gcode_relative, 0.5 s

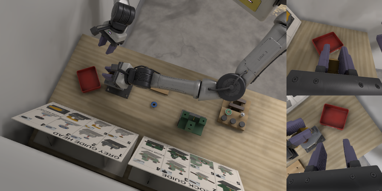R 569 -249 176, 59 -5 -81, -4 -100 3, 38. L 637 -174 134, 41 -83 -38, -90 -44 -1, 22. Camera 859 267 1237, -22 -23 -95, -71 71 0

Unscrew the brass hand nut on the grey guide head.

T1 G91 G1 X0.4 Y1.1 Z-0.4 A0.0 B0.3 C0.0 S38.2
T2 G91 G1 X10.4 Y16.8 Z54.8 A1.3 B1.4 C4.3 S0.3
